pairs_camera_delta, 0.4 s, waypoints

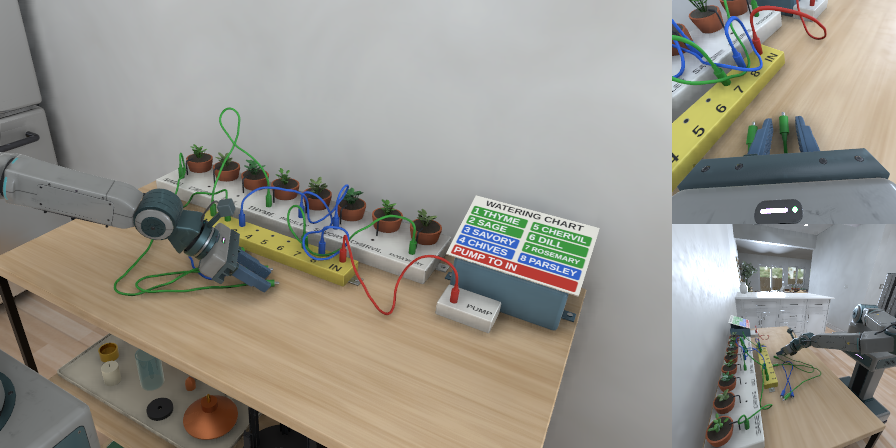R -137 102 1012, 75 53 40, 10 51 -86, 32. Base. Camera 625, 4 -86 -51

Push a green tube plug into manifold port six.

position x=+1 y=+6 z=+4 rotation rx=+0.1 ry=+0.1 rz=-0.1 | base forward=+0 left=+0 turn_left=+0.0
